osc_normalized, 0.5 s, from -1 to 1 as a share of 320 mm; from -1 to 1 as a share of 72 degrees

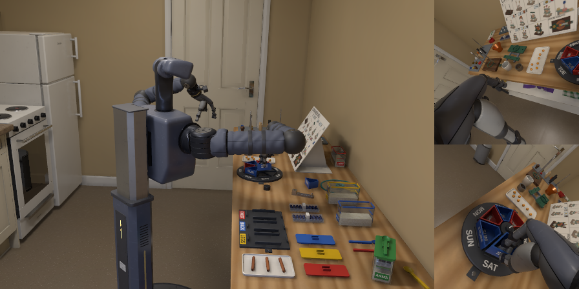R 527 -148 81, -4 -4 -100, 61 79 -5, 0, tips 15 39 124, 24 52 126, 7 53 125, -10 42 56, -22 41 51. L 460 200 254, 0 0 -100, -100 0 0, 96, tips 15 12 123, 23 -106 124, 6 -106 125, -10 -40 66, -21 -39 60. Base. Camera -924 -1321 744, 66 69 -29, 72 -69 3

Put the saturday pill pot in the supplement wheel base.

[0.010, -0.002, -0.075, 0.009, -0.003, -0.013, 1.00, 0.000, 0.000, 0.000, 0.000, 0.000, 0.000, 0.000, 0.000, 0.000, 0.000, 0.000, 0.000, 0.000, 0.000, 0.000, 0.000, 0.000, 0.000, 0.000, 0.000, 0.000, -1.00, 0.000, 0.000, 0.000, 0.000, 0.000, 0.000, 0.000, 0.000, 0.000, 0.000, 0.000, 0.000, 0.000, 0.000, 0.000, 0.000, 0.000, 0.000]
